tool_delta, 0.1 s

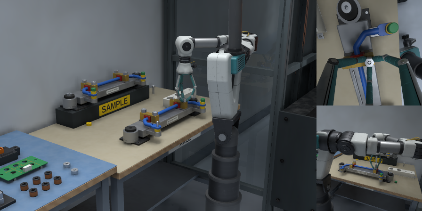R 138 715 2228, 0 100 1, 24 1 -97, 17, tips 0 -15 198, 13 8 198, -12 8 198. Base. Camera 1648, 0 32 95, 100 0 0

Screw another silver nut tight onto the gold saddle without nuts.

R500500498500499571507t500522492i472485487m528481486 B500500500
